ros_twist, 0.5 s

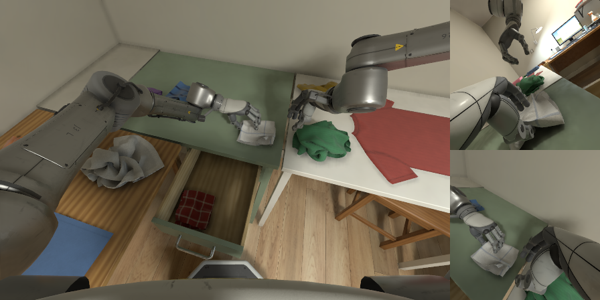R 572 -221 939, 2 26 -97, 100 -9 0, 34, tips 14 25 134, 25 76 135, 7 76 135, -11 76 132. L 664 -98 809, -9 -51 -86, 15 84 -51, 38, tips 14 -24 134, 25 -79 135, 7 -79 136, -11 -79 131. Base. Head 0 53. Camera 130 -1 1380, 59 0 -80, 0 -100 0

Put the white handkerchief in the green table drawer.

right_twist: {linear: {x: 0.000, y: 0.000, z: 0.000}, angular: {x: 0.00, y: 0.00, z: 0.00}}
right_gripper: {position: 0.034}
right_thumb: {thumb_x: 0.000, thumb_y: 0.000, thumb_z: 0.000}
right_index: {index_x: 0.000, index_y: 0.000, index_z: 0.000}
right_middle: {middle_x: 0.000, middle_y: 0.000, middle_z: 0.000}
right_ring: {ring_x: 0.000, ring_y: 0.000, ring_z: 0.000}
left_twist: {linear: {x: 0.001, y: -0.001, z: 0.005}, angular: {x: 0.00, y: 0.00, z: 0.00}}
left_gripper: {position: 0.025}
left_thumb: {thumb_x: 0.002, thumb_y: -0.013, thumb_z: 0.001}
left_index: {index_x: 0.000, index_y: 0.014, index_z: 0.000}
left_middle: {middle_x: 0.000, middle_y: 0.018, middle_z: 0.000}
left_ring: {ring_x: 0.000, ring_y: 0.013, ring_z: 0.000}
cmd_vel: {linear: {x: 0.000, y: 0.000}, angular: {z: 0.000}}
head: {pan: 0.00, tilt: 0.00}
